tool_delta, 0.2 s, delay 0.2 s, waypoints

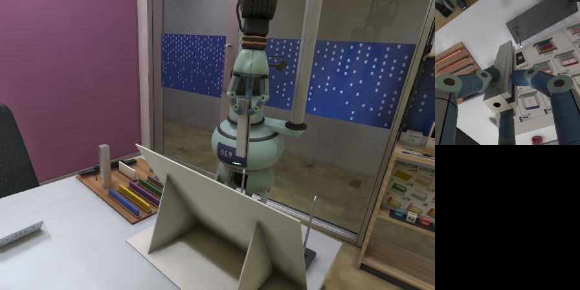R 87 142 676, 0 100 1, -14 1 -99, 18, tips 0 -19 146, 11 6 143, -17 8 146. Base. Camera 491, 2 34 94, 100 -7 0

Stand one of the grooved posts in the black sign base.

R501501500500500500485t499517491i495494497m516482488 B499500500
